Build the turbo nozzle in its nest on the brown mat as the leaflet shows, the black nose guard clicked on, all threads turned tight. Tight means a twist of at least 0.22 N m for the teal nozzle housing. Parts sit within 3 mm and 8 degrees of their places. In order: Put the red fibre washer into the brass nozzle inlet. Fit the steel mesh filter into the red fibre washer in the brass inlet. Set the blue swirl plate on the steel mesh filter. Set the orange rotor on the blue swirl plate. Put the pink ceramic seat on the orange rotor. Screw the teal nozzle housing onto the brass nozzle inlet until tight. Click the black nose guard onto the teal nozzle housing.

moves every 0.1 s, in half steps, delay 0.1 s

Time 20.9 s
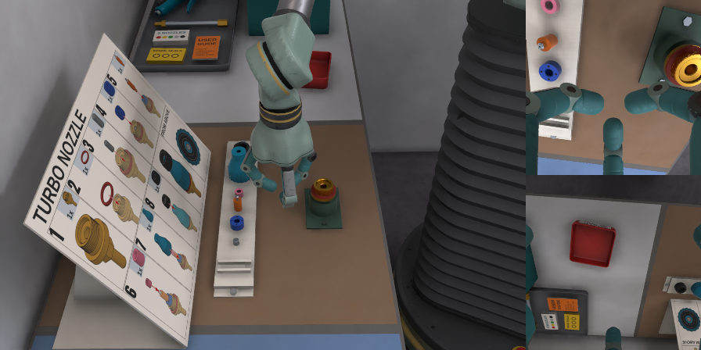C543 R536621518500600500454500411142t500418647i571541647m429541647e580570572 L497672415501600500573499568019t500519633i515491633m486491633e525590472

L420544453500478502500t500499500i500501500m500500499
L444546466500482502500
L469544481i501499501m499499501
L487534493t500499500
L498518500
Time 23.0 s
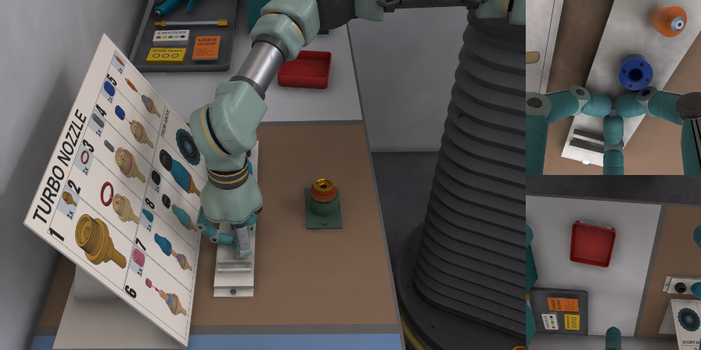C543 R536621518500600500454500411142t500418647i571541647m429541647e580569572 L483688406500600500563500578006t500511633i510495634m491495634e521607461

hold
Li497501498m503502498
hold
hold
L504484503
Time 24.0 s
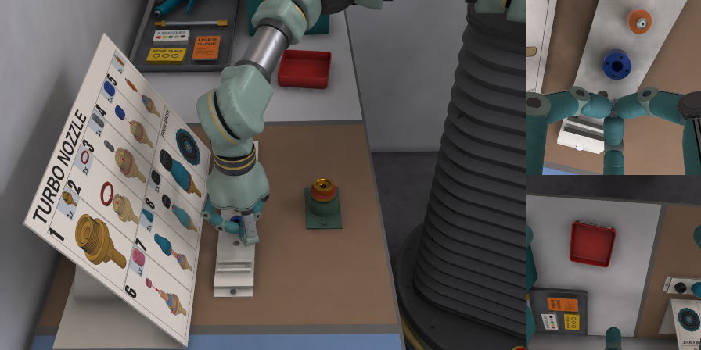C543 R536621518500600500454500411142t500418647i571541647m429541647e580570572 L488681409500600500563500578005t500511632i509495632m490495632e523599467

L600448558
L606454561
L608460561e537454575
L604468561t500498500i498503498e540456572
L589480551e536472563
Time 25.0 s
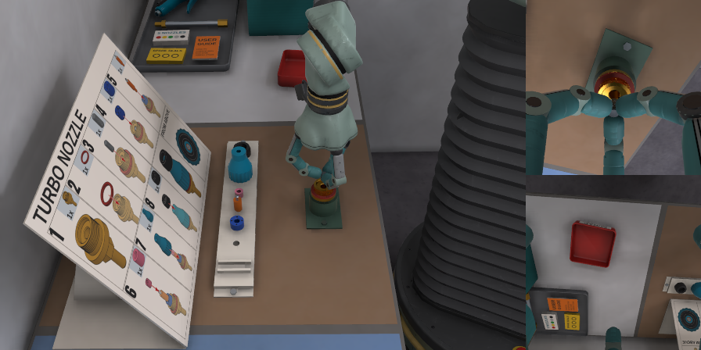C543 R536621518500600500454500411142t500418647i571541647m429541647e580570572 L519673427500600500563500578005t500511633i510496632m491495632e534588490

hold
hold
hold
L504500501
L504502499
L504506499
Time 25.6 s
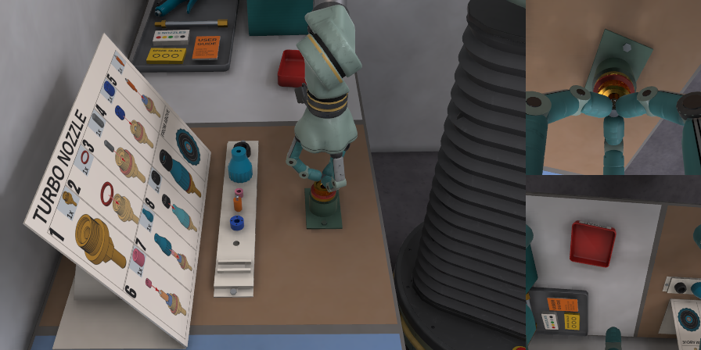C543 R536621518500600500454500411142t500418647i571541647m429541647e580570572 L519674427500600500563500578005t500511633i510496632m491495632e534588490

L502508498
L502510500
L502508500
hold
hold
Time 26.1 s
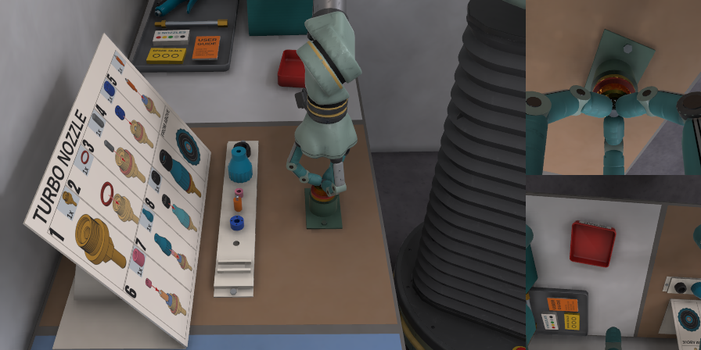C543 R536621518500600500454500411142t500418647i571541647m429541647e580570572 L519676427500600500563500578005t500511633i510496632m491495632e533590490

hold
Lt500497498i497501499
hold
L504500501
hold
hold
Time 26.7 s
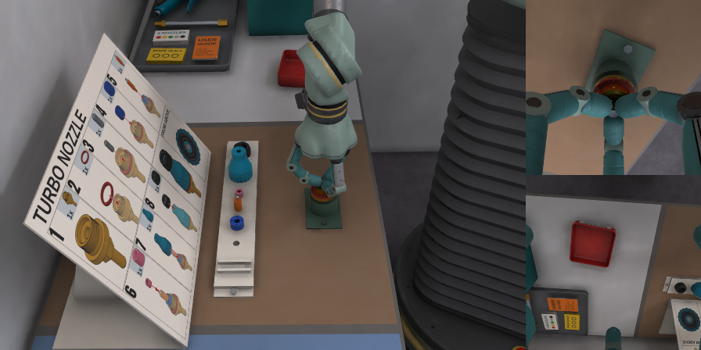C543 R536621518500600500454500411142t500418647i571541647m429541647e580570572 L519676427500600500563500578005t500511632i510495633m491495632e533591490

hold
L502500500t500499499i499501499m501501499
Lt500501500i499500500m500501500
Lt500502500i501499500m499499500
Lt500503500i503498500m497498500
hold
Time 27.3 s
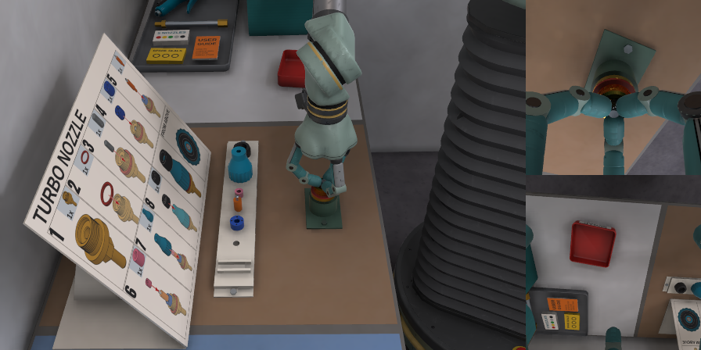C543 R536621518500600500454500411142t500418647i571541647m429541647e580570572 L519676427500600500563500578007t500512632i510495632m490495632e533591490

hold
L502492500i502499501
L504480501m499499501
L502476502t500496501i497502501m503502501
L502480502
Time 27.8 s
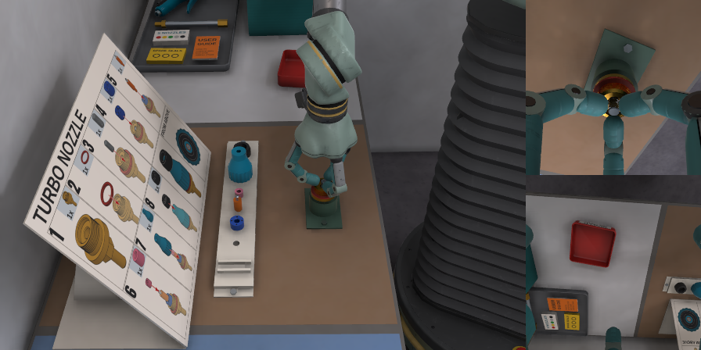C543 R536621518500600500454500411142t500418647i571541647m429541647e580570572 L519675427500600500563500578011t500513632i512493633m488493633e534589490

Lt500495500i495502500m504502500
Lt500495500i495502500m505502500
Lt500495500i495502500m505502500
Lt500498500i498501500m502501500
Lt500497498i496503497m504503497
Li495503496
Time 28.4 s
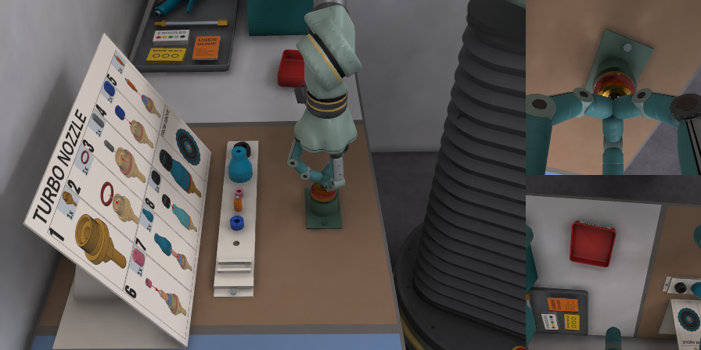C543 R536621518500600500454500411142t500418647i571541647m429541647e580570572 L519674427500600500563500578000t500507633i507496634m493496634e534589490

hold
L502502500t500497498m504503497
L502508500
L502514500
L504516501
L504516501
L504514501
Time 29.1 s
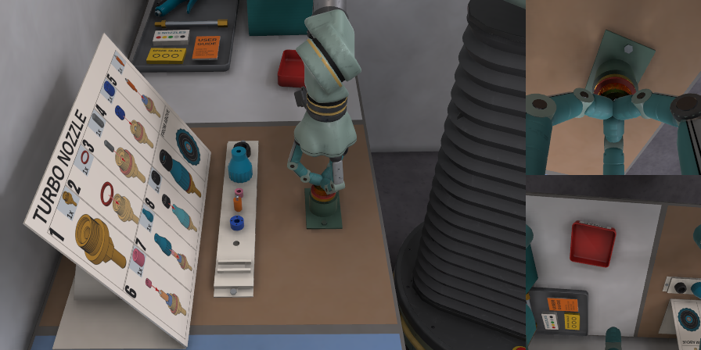C543 R536621518500600500454500411142t500418647i571541647m429541647e580570572 L519676427500600500563500578000t500507633i507496633m493496633e534591490

L502504500e498502498
L502492500i496502498m504502498
L497482495t500505502i504498502m497497502
L492474488t500519507i518490507m483489507
L484472478t500530510i527485509m474485509
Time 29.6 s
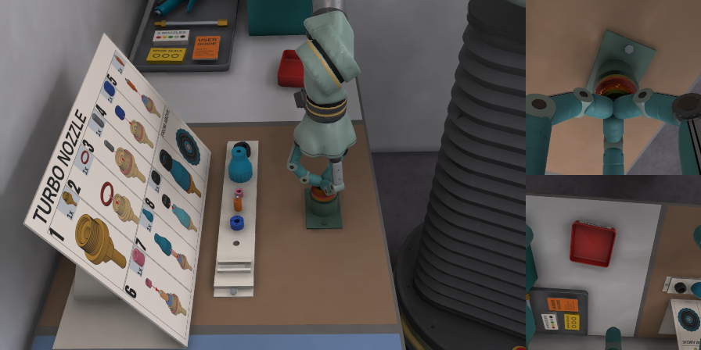C543 R536621518500600500454500411142t500418647i571541647m429541647e580569572 L518675426500600500563500578011t500514636i512493636m489493636e533589489

L479478471t500526507i524486507m476487507
L478486467i514492503
L478494469
L485498476
L491502486t500501500
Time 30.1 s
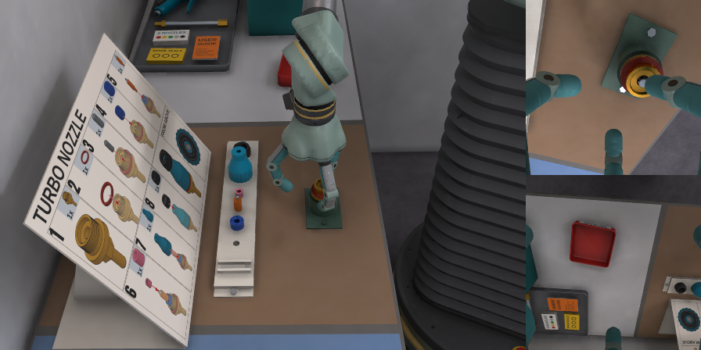C543 R536621518500600500454500411142t500418647i571541647m429541647e580569572 L513672420500600500563500578063t500539643i535480643m465480643e530588483

L497506493t500501500
L500510498
L502514500
L504516501
L504522501e498520500
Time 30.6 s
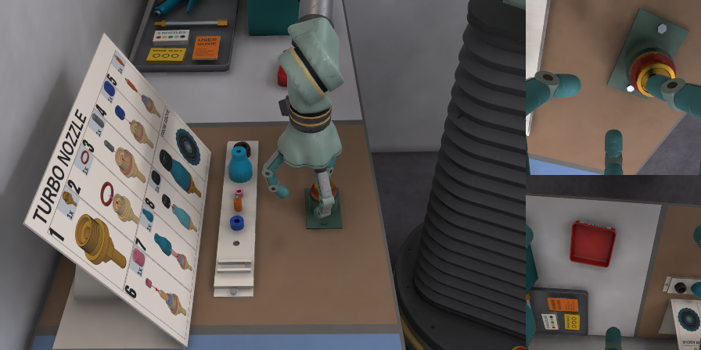C543 R536621518500600500454500411142t500418647i571541647m429541647e580569572 L513674419500600500563500578064t500540642i535480643m465480643e529590482

L502524500e498518500
L502522500t500501501e500518502
hold
hold
Lt500503503
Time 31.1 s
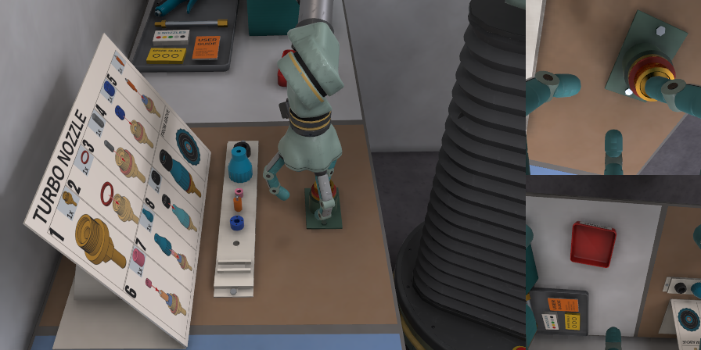C543 R536621518500600500454500411142t500418647i571541647m429541647e580570572 L513675420501600502563498578063t500539640i535480643m465480643e528590481

hold
Lt500504504
L502512498
L502502498
L502488498t500505504
L502474498t500505503
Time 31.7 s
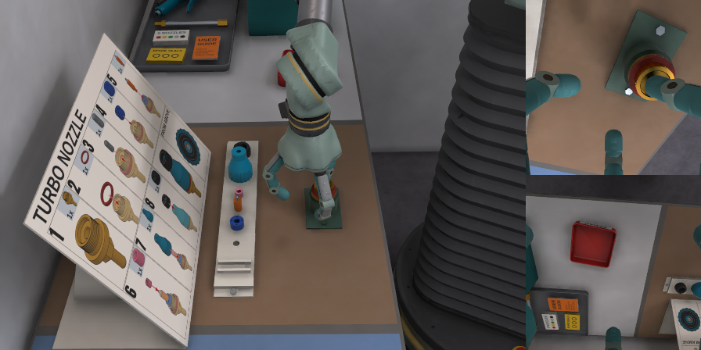C543 R536621518500600500454500411142t500418647i571541647m429541647e580570572 L513675419501600502563498578064t500539643i535480643m465480643e529589481

L490466498495502503500t500496496i493504490m507504490
L466466497497510504500t500488489i490506490m510505490
L436480493498518502500t500488489i491505492m510505492
L410500489500526500500t500492493m505502497e483514466
L397518486500530500500i496502499m504502499e477530454
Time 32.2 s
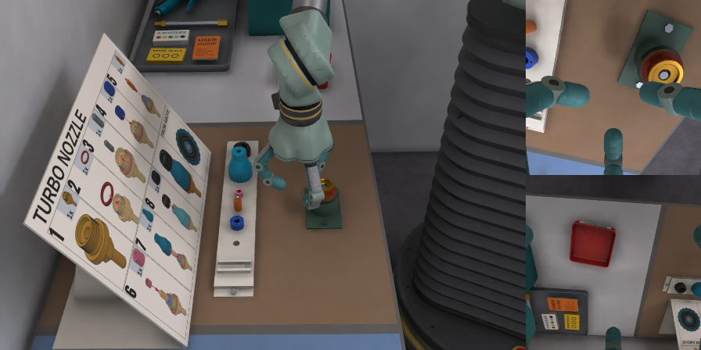C543 R536621518500600500454500411142t500418647i571541647m429541647e580570572 L506670418500600500568500573042t500530634i525486633m475485633e528587479

L393530486500532500500t500497499i497502500m503502500e475538446
L404536488500530502500t500503502i498501499m502501499
L424538492500526502500t500502501i495503497m506504497
L452536496500518502500t500497499i499500500m501501500
L476534499500510502500t500495499i500500501
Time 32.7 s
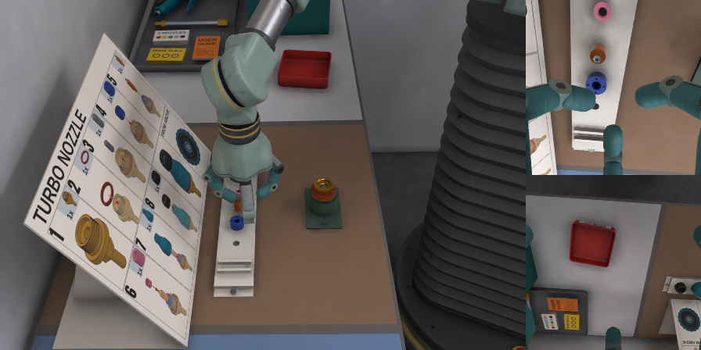C543 R536621518500600500454500411142t500418647i571541647m429541647e580570572 L485678416501600500582499557034t500529634i520488631m481489631e524596469

L494524499
hold
hold
hold
hold
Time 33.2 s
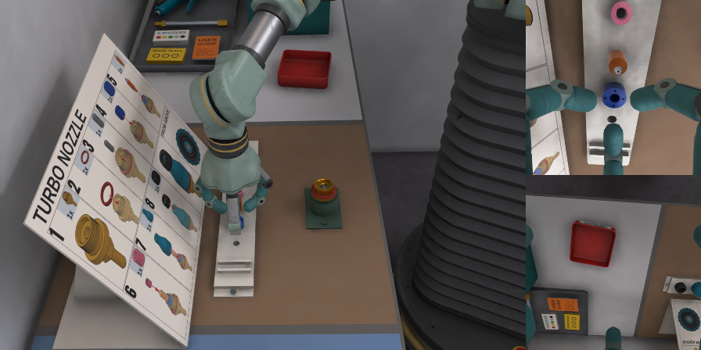C543 R536621518500600500454500411142t500418647i571541647m429541647e580570572 L483682416500600500584500555032t500524633i521488632m479488632e523598468

L502506500
L502514500
L502522500
L502522500t500497500i497502500m503502500
L502518500t500496500i496502500m504502500
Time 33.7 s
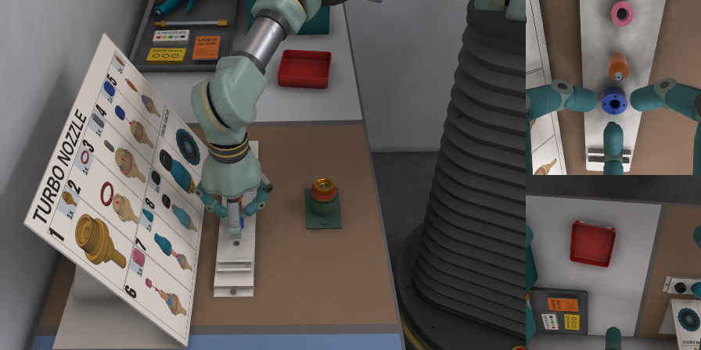C543 R536621518500600500454500411142t500418647i571541647m429541647e580570572 L483686416500600500584500555031t500524633i520488632m480488632e523601468

L504514501t500496500i496502500m504502500
Lt500496500i496502500m504502500
Lt500496500i496503500m504502500
Lt500496500i496503500m504503500
Lt500500499i499501499m501501499
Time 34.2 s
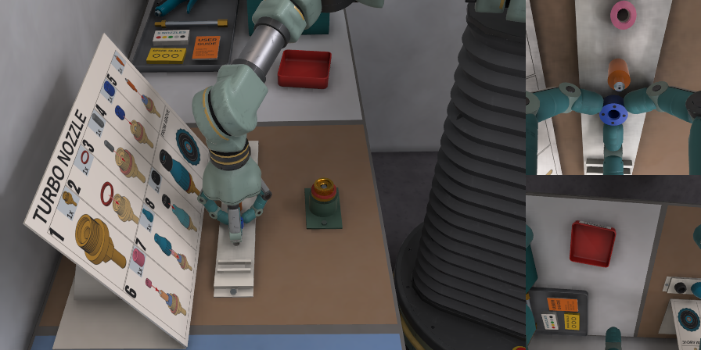C543 R536621518500600500454500411142t500418647i571541647m429541647e580570572 L483688416500600500584500555020t500518633i515491633m485491633e523603468

Lt500499498i496502497m504502497
L502498500t500497497i495503496m505503496
hold
hold
L504482501
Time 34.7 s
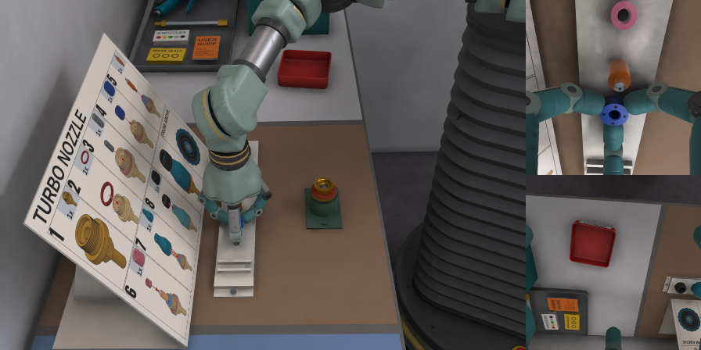C543 R536621518500600500454500411142t500418647i571541647m429541647e580570572 L483688416500600500584500555019t500518632i515492632m486492632e523603468

L505468503
L521454508
L542450515e510454531
L569448523e516444542
L588450529
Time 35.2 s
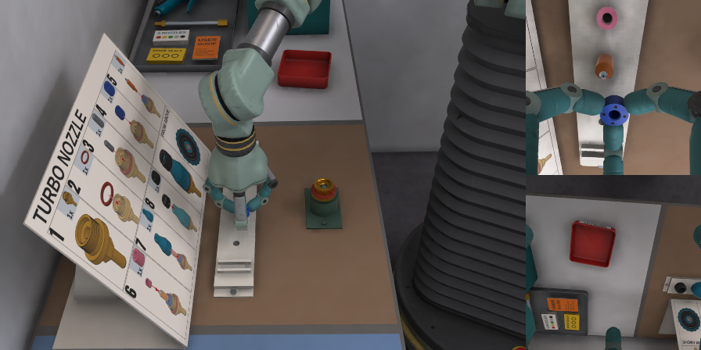C543 R536621518500600500454500411142t500418647i571541647m429541647e580569572 L488680417500600500584500555019t500518632i515492632m486492632e525595473

L601456534
L607458535
L607464535
L604472532
L590484527e524478540
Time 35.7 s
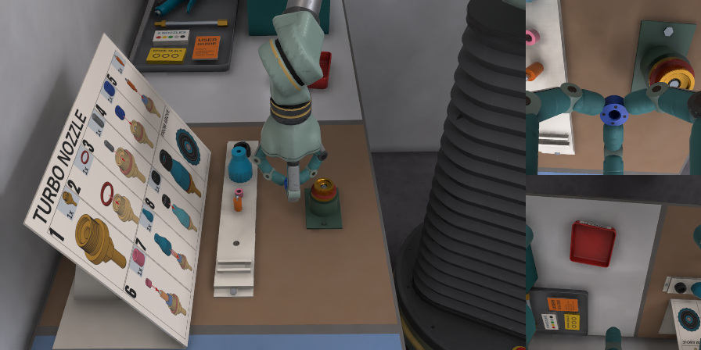C543 R536621518500600500454500411142t500418647i571541647m429541647e580570572 L510672424499600500584501555019t500518632i515492632m486492632e531585485

L573498522e517488528
L546512516
L523520507
L508516502
hold
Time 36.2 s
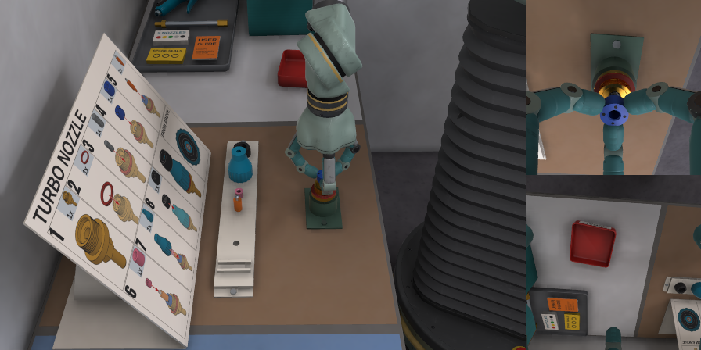C543 R536621518500600500454500411142t500418647i571541647m429541647e580569572 L519674427500600500584500555019t500518632i515492632m486492632e534584489

hold
hold
L504498503
L504502503
L504506503
L502508500
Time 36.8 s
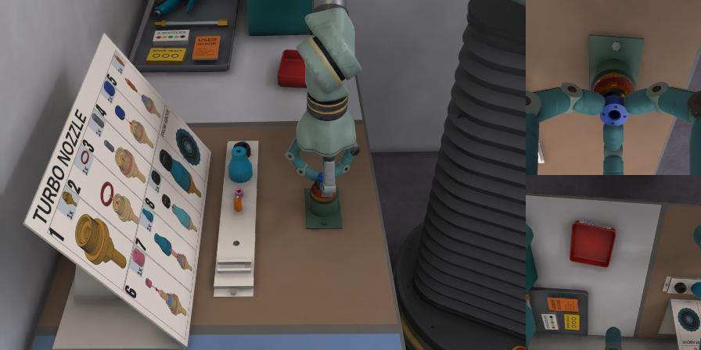C543 R536621518500600500454500411142t500418647i571541647m429541647e580569572 L519675427500600500584500555019t500518632i515492632m486492632e533586489

L502506500
L502506500
hold
hold
hold
hold
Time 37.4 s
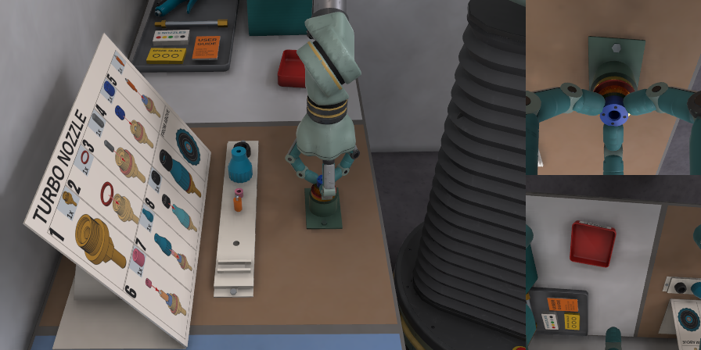C543 R536621518500600500454500411142t500418647i571541647m429541647e580569572 L519677427500600500584500555018t500518632i515492632m486492632e533587489

Lt500499500i497501499m502502499
Lt500500501i499500500m501500500
Lt500502500i501499500m499499500
Lt500503500i503499500m498498500
Lt500504500i503498500m497498500
hold
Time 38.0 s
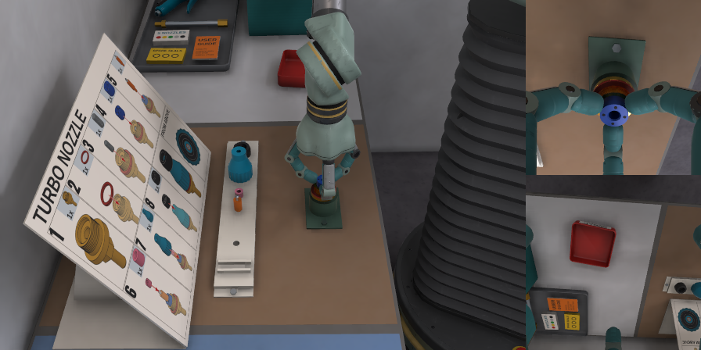C543 R536621518500600500454500411142t500418647i571541647m429541647e580570572 L519677427500600500584500555023t500521631i517491631m484490631e533587489

Li502498501m497499501
Lt500502501i502499501
L504492501t500501501i503499501
L504482501m498499501
L494468499t500497500i499500500m501500500
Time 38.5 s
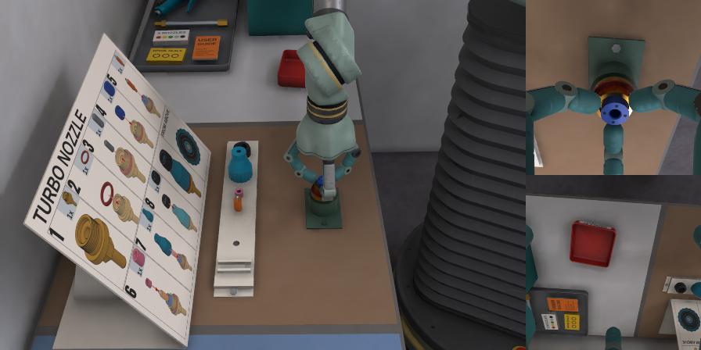C543 R536621518500600500454500411142t500418647i571541647m429541647e580569572 L519676427500600500584500555028t500523632i519489632m482489632e533587489

L476458497t500495498i495502498m504502498
L449460498500502500500t500499501i499500501m500500501
L423472496t500501501e492492482
L403486494500504500500e483508472
L393500492e478522467
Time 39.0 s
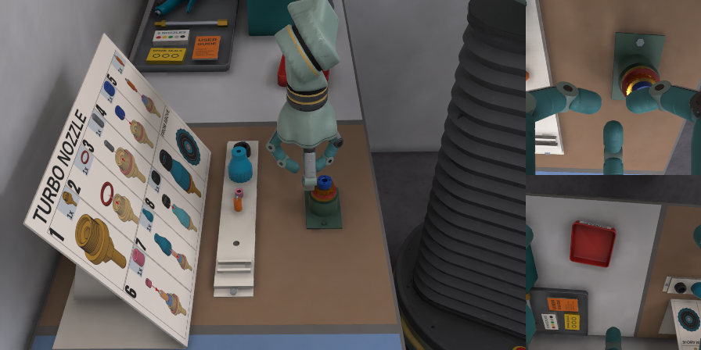C543 R536621518500600500454500411142t500418647i571541647m429541647e580570572 L507670427500600500584500554025t500521633i518490632m482490633e532583486

L393508492e474536460
L397516493500502502500e472546457
L411522494500504502500e476548460
L429528497e479544463
L453530498e485538472
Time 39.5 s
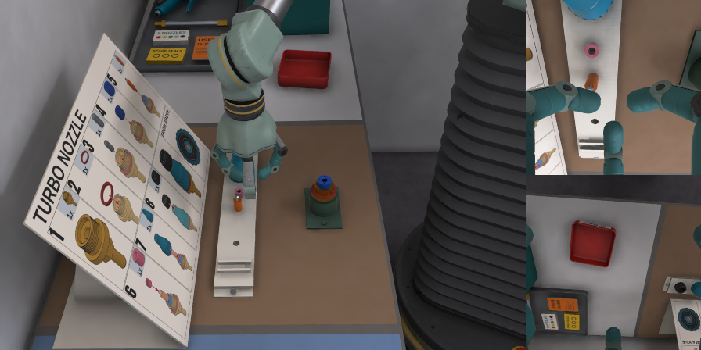C543 R536621518500600500454500411142t500418647i571541647m429541647e580570572 L486674425501600500586500552026t500521633i518490633m482489633e527591478

L478530499e491534484
L492520500e495528493
L502512500
hold
hold
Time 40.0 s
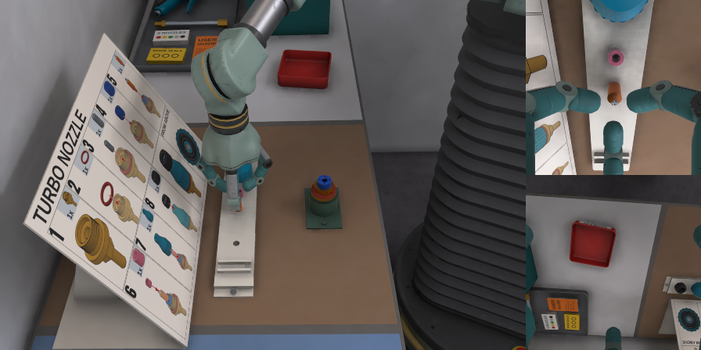C543 R536621518500600500454500411142t500418647i571541647m429541647e580570572 L483679425500600500586500552026t500521633i518490633m482489633e526595476

hold
L502506498
L502518498
L502528498
L504532501t500495500i496502500m504502500
L502528500m504503500
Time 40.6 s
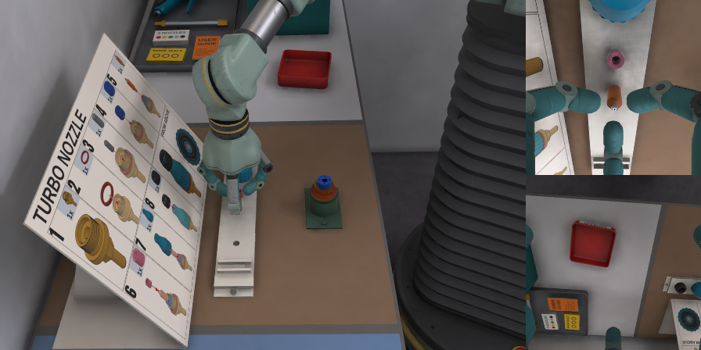C543 R536621518500600500454500411142t500418647i571541647m429541647e580570572 L483682425500600500586500551026t500521633i518490633m482490633e526599475

L504520501t500495500i496503500m504503500
L502510500t500496500i496503500m505503500
Lt500496500i496503500m505502500
Lt500496500i495502500m505502500
Lt500500499i499500499m501501499
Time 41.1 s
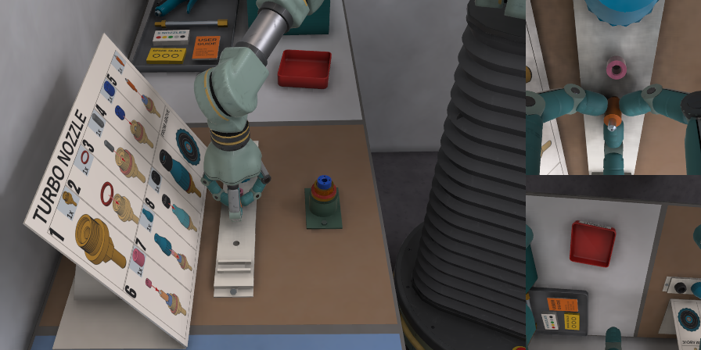C543 R536621518500600500454500411142t500418647i571541647m429541647e580570572 L483686425500600500586500552011t500514633i512493633m488493633e525601475

L504498501t500499498i496502497m503502497
Lt500497497i494503495m506503495
Li495503496
Lm505503497
L504488501
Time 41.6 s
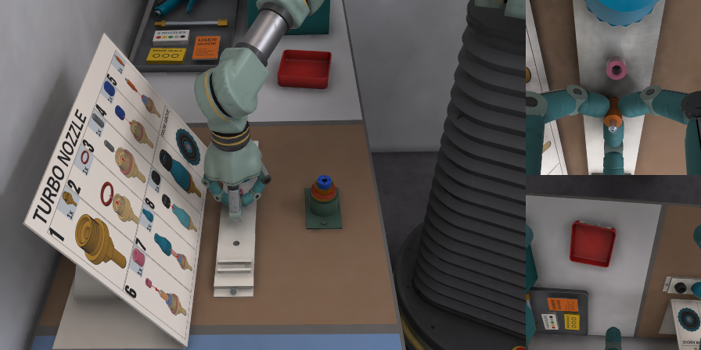C543 R536621518500600500454500411142t500418647i571541647m429541647e580570572 L483687425500600500586500552010t500513632i511494632m489494632e526601475

L502476500
L512460502
L530450504
L554444505e513448527
L578440506e519438535
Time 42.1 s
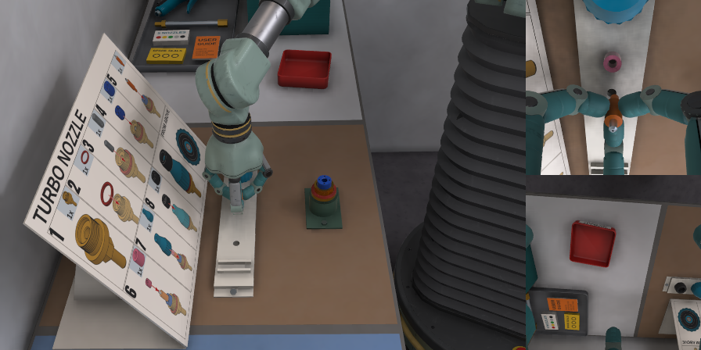C543 R536621518500600500454500411142t500418647i571541647m429541647e580570572 L485681425500600500586500552010t500514632i511494632m489494632e527595478

L594442508e523432536
L605446508e527440538
L609450509
L607456508
L599468506
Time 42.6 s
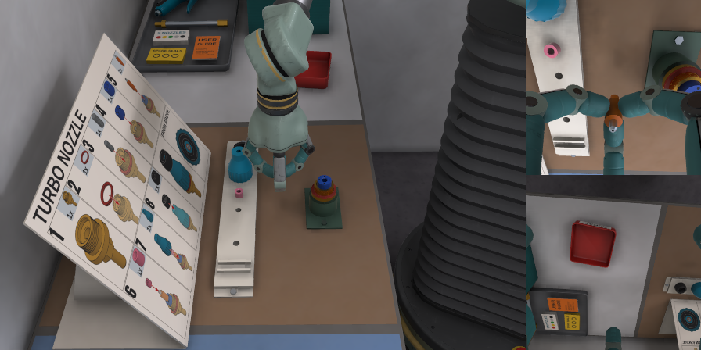C543 R536621518500600500454500411142t500418647i571541647m429541647e580569572 L505669426499600500586501552010t500514632i511494632m489494632e533581486

L583482505
L560498505
L534512503
L516516501
hold
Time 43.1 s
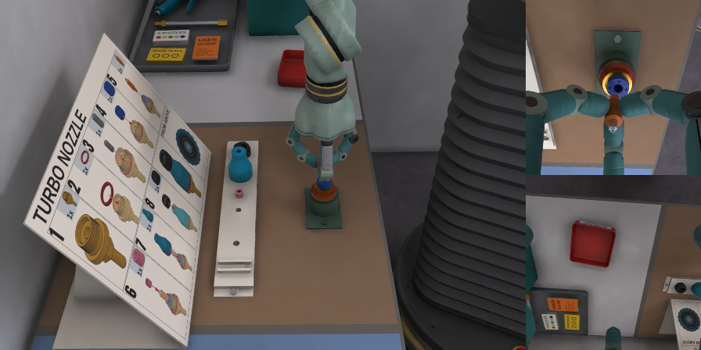C543 R536621518500600500454500411142t500418647i571541647m429541647e580570572 L519668427500600500586501552010t500514632i511494632m489494632e535580489

L502504500
Le499498496
hold
hold
hold
